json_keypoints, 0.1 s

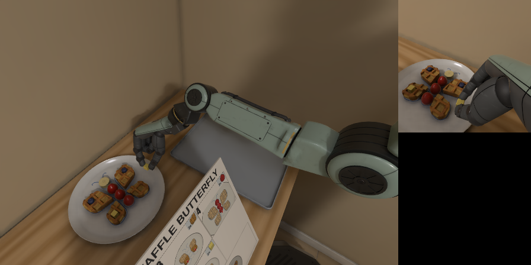R 579 342 88, -26 37 -89, 82 57 0, 2, tips 19 41 149, 22 71 151, 8 53 84, -13 49 74. Base. Camera 217 390 593, 57 -36 -74, -52 -85 2
{"arm": {"points": [610.5, 298.3, 194.8, 570.2, 336.2, 87.8, 588.1, 348.6, 87.7], "thumb": [19.1, 41.0, 148.7], "index": [21.6, 71.1, 150.7], "middle": [8.3, 52.5, 83.6], "ring": [-13.3, 48.8, 73.8]}, "base": [0.0, 0.0, 0.000]}

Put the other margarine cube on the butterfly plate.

{"arm": {"points": [611.3, 300.3, 191.4, 572.5, 339.2, 84.2, 588.8, 350.7, 84.3], "thumb": [20.1, 46.3, 147.5], "index": [22.3, 65.6, 149.2], "middle": [8.3, 52.5, 83.4], "ring": [-13.3, 48.8, 73.7]}}
